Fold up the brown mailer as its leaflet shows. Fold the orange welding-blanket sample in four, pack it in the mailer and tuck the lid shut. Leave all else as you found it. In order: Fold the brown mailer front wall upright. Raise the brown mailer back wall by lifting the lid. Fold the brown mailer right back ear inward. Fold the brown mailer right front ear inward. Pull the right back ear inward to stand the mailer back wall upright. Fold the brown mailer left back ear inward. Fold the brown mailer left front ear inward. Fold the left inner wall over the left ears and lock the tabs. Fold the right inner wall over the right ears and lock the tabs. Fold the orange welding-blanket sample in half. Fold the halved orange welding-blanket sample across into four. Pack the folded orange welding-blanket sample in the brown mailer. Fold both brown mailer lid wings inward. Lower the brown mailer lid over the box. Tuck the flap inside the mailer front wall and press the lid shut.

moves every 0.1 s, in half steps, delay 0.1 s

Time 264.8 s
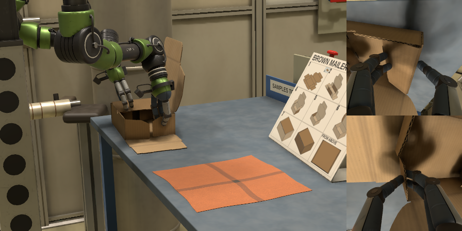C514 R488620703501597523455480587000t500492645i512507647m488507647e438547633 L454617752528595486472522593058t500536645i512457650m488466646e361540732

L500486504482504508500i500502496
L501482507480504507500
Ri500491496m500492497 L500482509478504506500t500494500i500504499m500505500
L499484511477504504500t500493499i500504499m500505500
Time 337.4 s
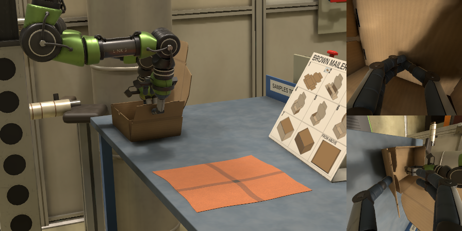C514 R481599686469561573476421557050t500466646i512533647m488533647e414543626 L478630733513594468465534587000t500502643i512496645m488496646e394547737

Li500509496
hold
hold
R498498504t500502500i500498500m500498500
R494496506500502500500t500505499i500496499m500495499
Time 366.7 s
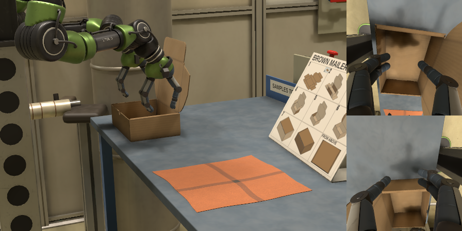C514 R489603682500600500407500463058t500462646i512537646m488537646e419541607 L465603740500600500593500538059t500538646i512462646m488462646e362540737

B500465501
B500458501
B500452500
B500447501
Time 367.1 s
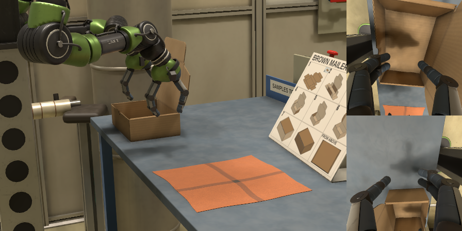C514 R495603667500600500407500462058t500462646i512537646m488537646e424541595 L470603725500600500593500538059t500538646i512462646m488462646e367540725

B500442501
B500438501
B500434501
B500431501
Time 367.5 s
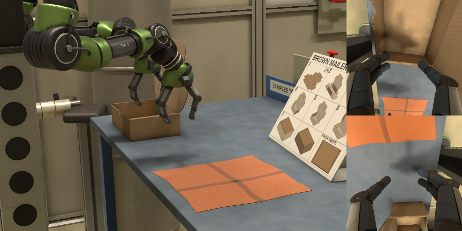C514 R504603644500600500407500462058t500462646i512537646m488537646e434541573 L479603703500600500592500538059t500538646i512462646m488462646e376540703

B500429501
B500429501
B500429501
B500431501
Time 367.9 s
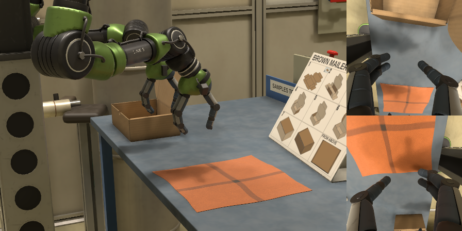C514 R516603617500600500408500462058t500462646i512537646m488537646e445541546 L491603675500600501592500538059t500538646i512462646m488462646e387540675

B500433501
R499498502 B500436501
B500439501
B500444501
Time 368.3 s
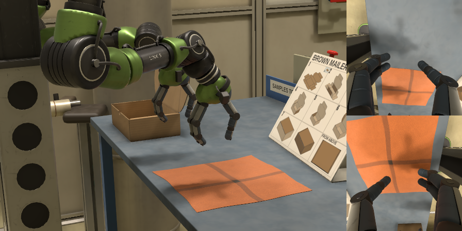C514 R525603594500600500408500462058t500462646i512537646m488537646e456541520 L500603653500600501592500539059t500538646i512462646m488462646e398540649

B500449501
B500456501
B501462501
B501470500
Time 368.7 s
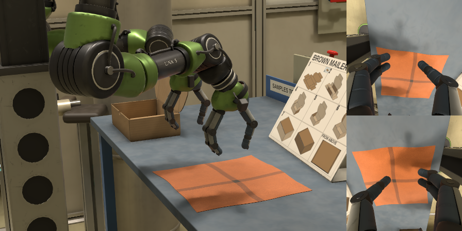C514 R534603572500600501408500461058t500462646i512537646m488537646e465541500 L509603631500600501592500539059t500538646i512462646m488462646e406540629

B500477500
B499485500
hold
hold
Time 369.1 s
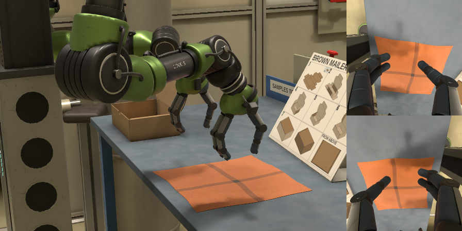C514 R538603565500600500408500461058t500462646i512537646m488537646e469541490 L513603623500600501592500539059t500538646i512462646m488462646e410540619

hold
hold
hold
hold
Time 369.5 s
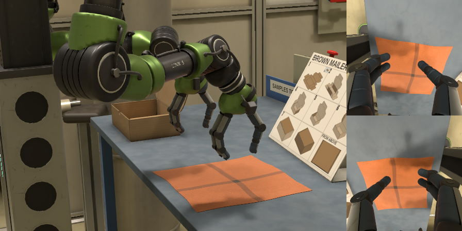C514 R537602566500600500408500461058t500462646i512537646m488537646e469541490 L512603624500600500592500539059t500538646i512462646m488462646e410540619

hold
hold
hold
hold
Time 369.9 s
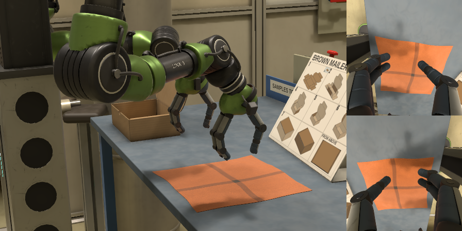C514 R538603565500600500408500461058t500462646i512537646m488537646e469541490 L512603623500600501592500539059t500538646i512462646m488462646e410540619

R505510503 L505510503
R511524506 L512522507
R518540508 L520538509
R524550511 L527550513500502500500
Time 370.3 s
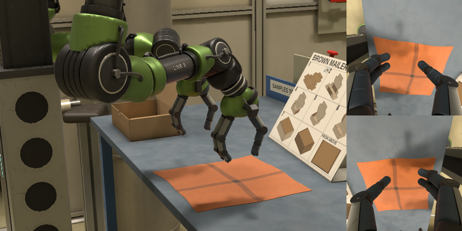C514 R538604566500600500408500461058t500462646i512537646m488537646e469542491 L513604624500600500592500539059t500538646i512462646m488462646e411540619

R528556511500502500500 L531556515
R527558513 L530558516500502500500
R525558512 L526558514
R520560509 L523558513
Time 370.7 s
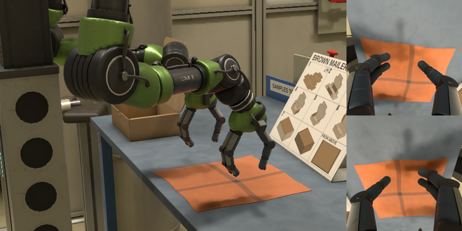C514 R543615568500600500407500462058t500462646i512537646m488537646e472543496 L519615626500600500592500538059t500538646i512462646m488462646e417543617

R513560505 L516560509500502500500
R508560502 L509560505
R504550502 L504552502
R500538500 L500538500
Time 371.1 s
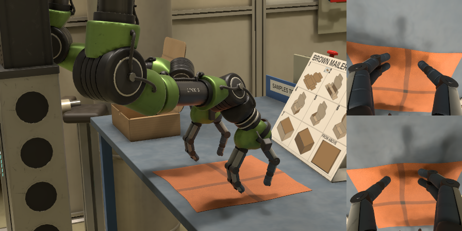C514 R546626569500600500407500462058t500462646i512537646m488537646e475545500 L522626628500600500593500537059t500538646i512462646m488462646e423544617

L498520499
R498508499
hold
R498500499
hold
